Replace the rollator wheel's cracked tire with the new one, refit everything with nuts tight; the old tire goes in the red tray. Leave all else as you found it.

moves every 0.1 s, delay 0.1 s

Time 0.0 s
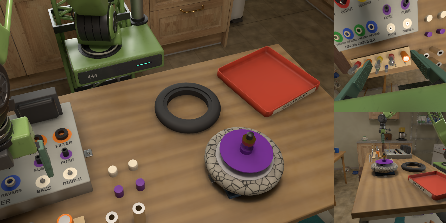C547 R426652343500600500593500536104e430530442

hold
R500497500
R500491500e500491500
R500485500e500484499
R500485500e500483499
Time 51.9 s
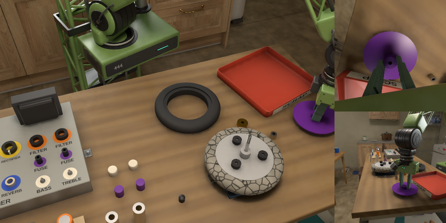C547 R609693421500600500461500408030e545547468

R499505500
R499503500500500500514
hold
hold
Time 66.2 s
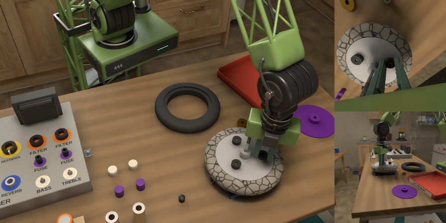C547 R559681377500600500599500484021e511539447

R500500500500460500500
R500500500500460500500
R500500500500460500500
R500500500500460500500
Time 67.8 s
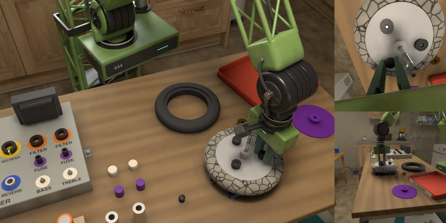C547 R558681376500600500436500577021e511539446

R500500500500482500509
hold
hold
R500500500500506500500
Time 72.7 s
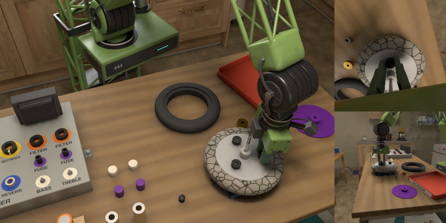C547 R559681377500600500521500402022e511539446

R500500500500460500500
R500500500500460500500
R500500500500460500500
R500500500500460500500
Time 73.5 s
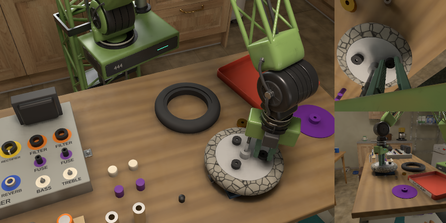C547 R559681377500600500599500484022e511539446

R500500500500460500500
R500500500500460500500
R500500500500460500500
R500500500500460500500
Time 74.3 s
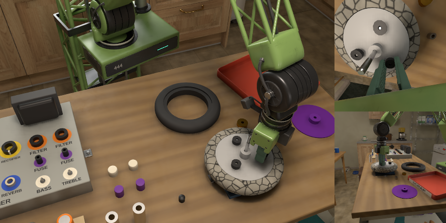C547 R558681377500600500550500587022e511539446

R501500500500460500500
R500500500500460500500
R500500500500460500500
R500500500500460500500
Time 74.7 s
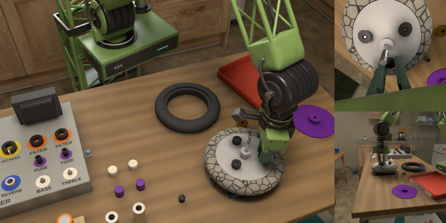C547 R559681377500600500492500600022e511539446

R500500500500460500500
R500500500500460500500
R500500500500460500500
R500500500500466500510
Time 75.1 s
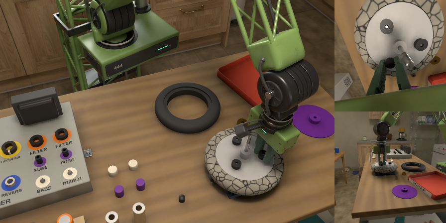C547 R559681376500600500436500577022e511539446

R500500500500482500509
R500500500500495500500
hold
R500500500500506500500
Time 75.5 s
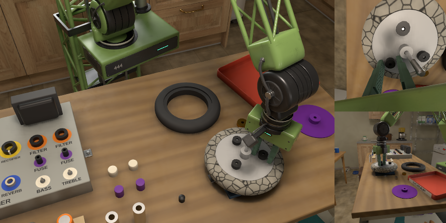C547 R559681376500600500420500560031e511539446

R500500500500522500500
R500500500500535500500
R500500500500540500500
R500500500500540500500
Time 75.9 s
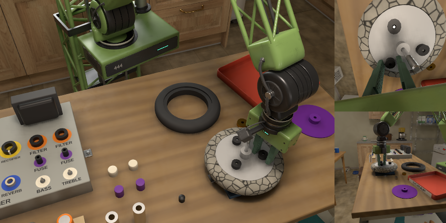C547 R559681376500600500447500585031e511539446

R500500500500540500500
R500500500500540500500
R500500500500540500500
R500500500500540500500
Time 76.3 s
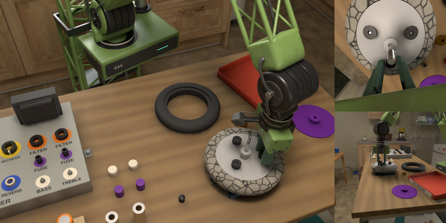C547 R559681376500600500505500600031e511539446

R500500500500540500500
R500500500500540500500
R500500500500540500500
R500500500500540500500
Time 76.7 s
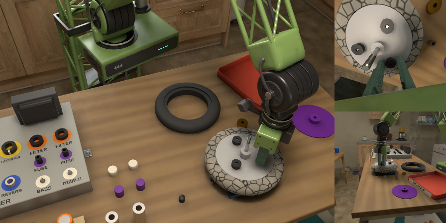C547 R559681376500600500561500579031e511539446

R500500500500540500500
R500500500500539500500
R500500500500539500500
R500500500500540500500
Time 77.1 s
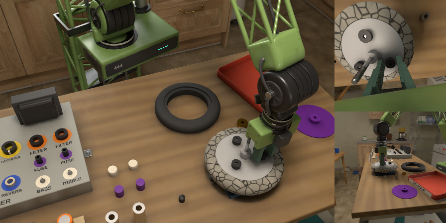C547 R559681376500600500595500532031e511539446

R500500500500540500500
R500500500500540500500
R500500500500540500500
R500500500500540500500
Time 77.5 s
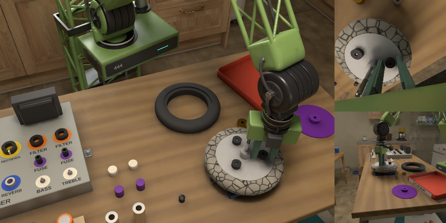C547 R559681376500600500596500472031e511539446

R500500500500540500500
R500500500500540500500
R500500500500540500500
R500500500500540500500
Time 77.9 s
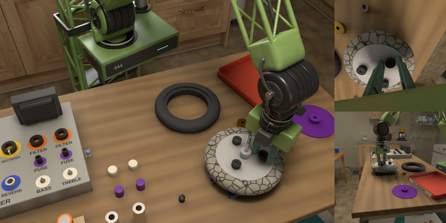C547 R559681376500600500563500422031e511539446

R500500500499540500500
R500500500499540500500
R500500501500541500500
R500500500500541500500
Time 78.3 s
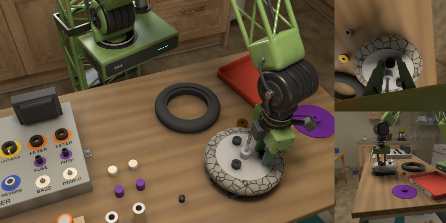C547 R559681377500600500507500400031e511539447

R500500500500541500500
R500500500500541500500
R500500500500541500469
R500500500500531500500
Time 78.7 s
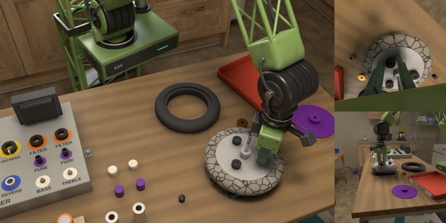C547 R559681377500600500448500415030e511539447

R500500500500514500500
hold
hold
hold
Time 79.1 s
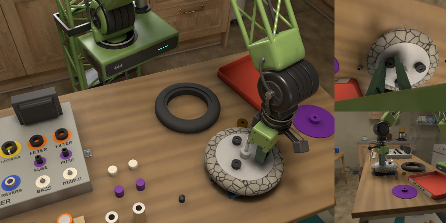C547 R559681377500600500432500427022e511539447

R500500500500483500500
R500500500500466500500
R500500500500459500500
R500500500500459500500
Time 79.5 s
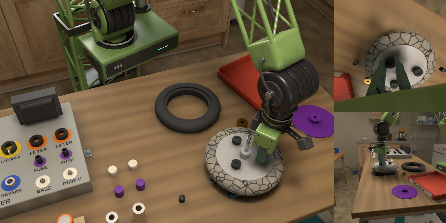C547 R559681377500600500459500409022e511539447

R500500500500459500500
R500500500500459500500
R500500500500459500500
R500500500500459500500
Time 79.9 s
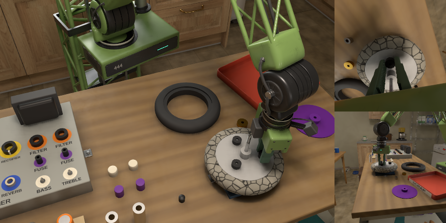C547 R559681377500600500520500402022e511539447

R500500500500459500500
R500500500500459500500
R500500500500459500500
R500500500500459500500
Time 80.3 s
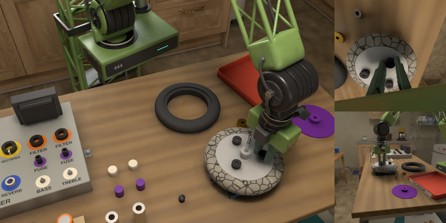C547 R559681377500600500573500431022e511539447

R500500500500459500500
R500500500500459500500
R500500500500459500500
R500500500500459500500
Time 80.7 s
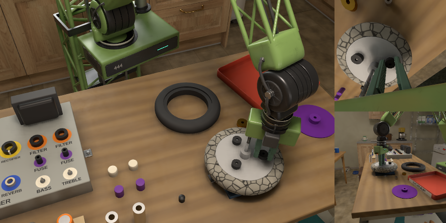C547 R559681377500600500599500486022e511539447

R500500500500459500500
R500500500500459500500
R500500500500460500500
R500500500500460500500
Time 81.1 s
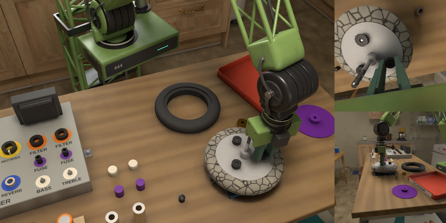C547 R559681377500600500589500546022e511539447

R500500500500459500500
R500500500500459500500
R500500500500459500500
R500500500500459500500
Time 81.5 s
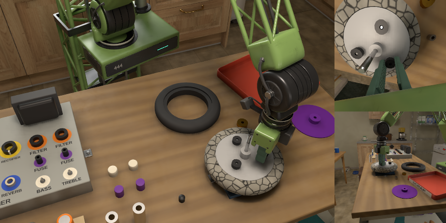C547 R559681377500600500546500589022e511539446

R500500500500459500500
R500500500500459500500
R500500500500459500500
R500500500500459500500
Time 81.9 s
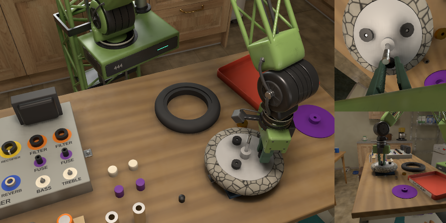C547 R559681377500600500486500599022e511539446

R500500500500459500500
R500500500500459500500
R500500500500459500500
R500500500500459500500
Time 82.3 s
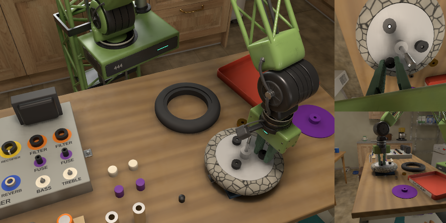C547 R559681377500600500431500572022e511539446

R500500500500459500500
R500500500500459500500
R500500500500459500500
R500500500500459500500
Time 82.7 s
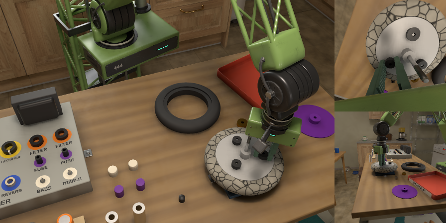C547 R559681377500600500402500519022e511539447

R500500500500459500500
R500499500500464500500
R500497500500480500500
R500496500
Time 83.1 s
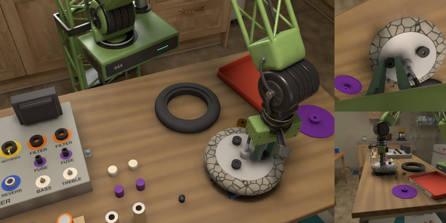C547 R559680377500600500406500465022e511539447

R500496500
R500497500
R499498500
R500499500
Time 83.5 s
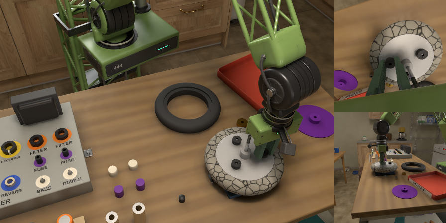C547 R559679377500600500407500463022e510538447

R500499500
hold
hold
hold
R500484500
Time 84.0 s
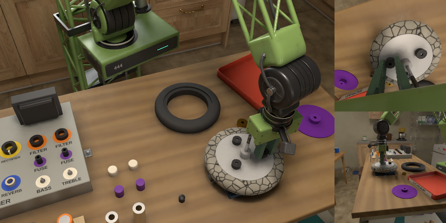C547 R559679377500600500407500463022e510538448

R500469500500501500500
R498463499500509500500
R497469497500519500500
R492473493500528500500
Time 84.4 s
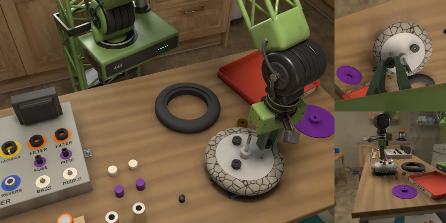C547 R558667376500600500404500473022e506533453

R487476490500535500500
R482486485500537500500
R479496482500537500500
R477504481500538500500
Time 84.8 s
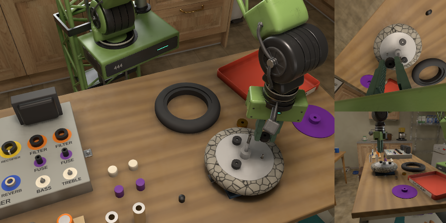C547 R552658371500600500403500524022e501531452

R478511482500538500500
R479515483500537500500
R480516483500537500500
R480517484500538500500
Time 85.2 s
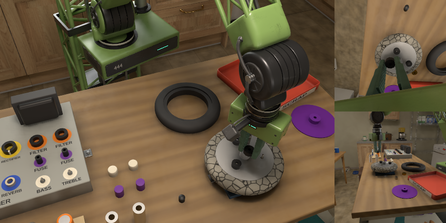C547 R542663363500600500431500572022e497534446

R481519485500538500500
R482521485500537501500
R483521485499537501500
R484521486499538500500
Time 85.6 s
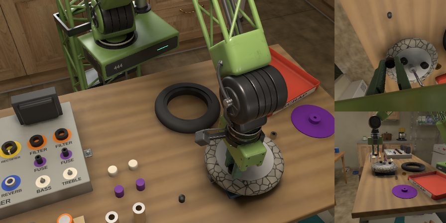C547 R534672357500600500481500598022e495538438

R483522487500538500500
R485525488500537500500
R486525489500537500500
R489525491500538500500
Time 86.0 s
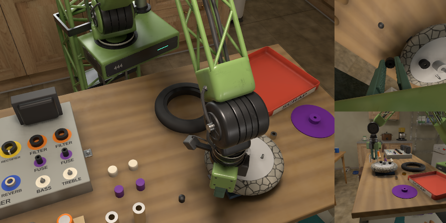C547 R527682351500600500537500593022e493544431

R492525493500538500500
R496524497499538500500
R498523499499536500500
R500517500500528500500
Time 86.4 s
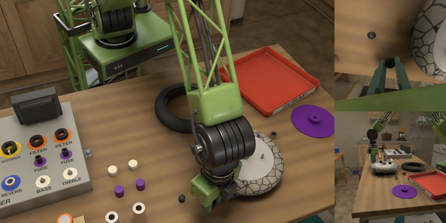C547 R525693349500600500581500558022e494549425

R500511500500519500500
R500506500500509500500
R500503500500503500510
R500501500500500500508
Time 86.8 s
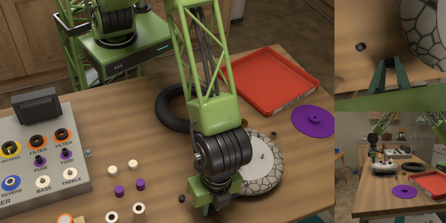C547 R525697349500600500593500537022e495551423

hold
hold
hold
hold
R500485500
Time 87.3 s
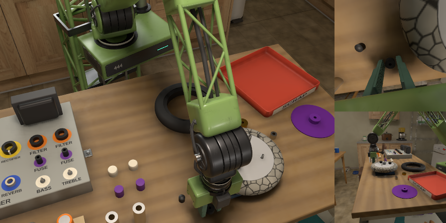C547 R525697349500600500593500537030e495551423

R500472500500502500500
R500471501500510500500
R501481501500519500500
R502485503500527500500
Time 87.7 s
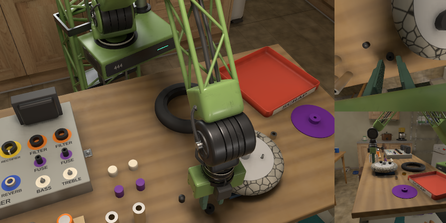C547 R525687349500600500597500523030e493545428

R503484505500534500500
R505486505501537500500
R506486507500537500500
R507487508500537500500
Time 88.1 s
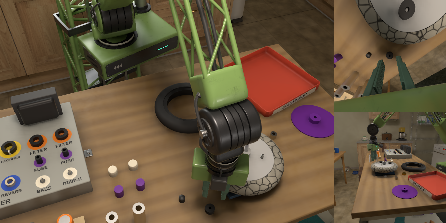C547 R526680351500600500596500471030e493542433

R508487510500537500500
R508489510500537500500
R508490511500537500500
R508491511500537500500
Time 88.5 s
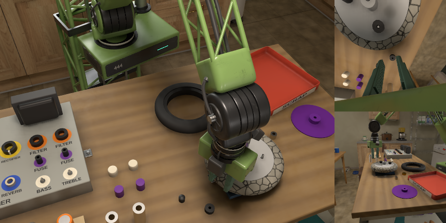C547 R530675356500600500565500424030e494539437

R509493512500537500500
R510493512500537500500
R510494512500537500500
R510495513500537500500
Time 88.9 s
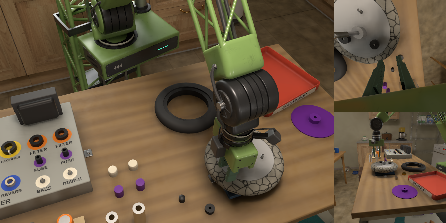C547 R534672361499600500515500401030e495536442

R510497513500536500500
R510499513500536500500
R510500513500537500500
R509502512500537500500
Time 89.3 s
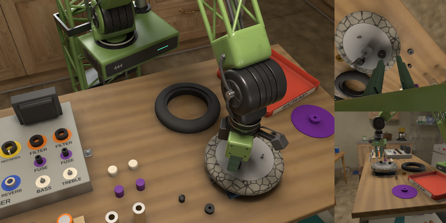C547 R538671367500600500461500408030e497534445

R508505510500536500500
R506508507500528500500
R503510505500518500500
R501515502500509499500
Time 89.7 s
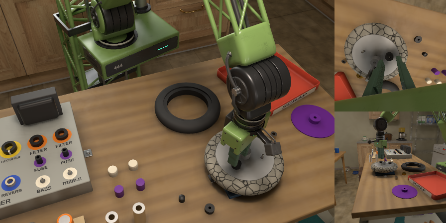C547 R541674370499600500427500432030e499535446

R500518500
R500515500
R500509500
R500505500
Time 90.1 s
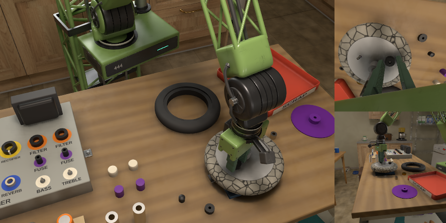C547 R541680370500600500425500434030e501537443

R500504500500500500470
hold
hold
hold
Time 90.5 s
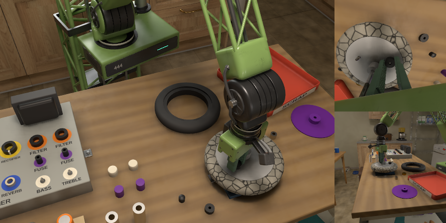C547 R541682370500600500425500434022e501537443

hold
hold
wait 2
R500500499500483500500
R500500499500465500500
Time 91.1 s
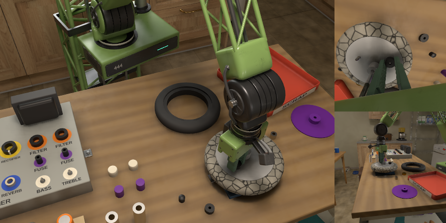C547 R541682370500600500427500431021e501538443

R500500499500458500500
R500500500500458500500
R500500500500458500500
R500500500500459500500
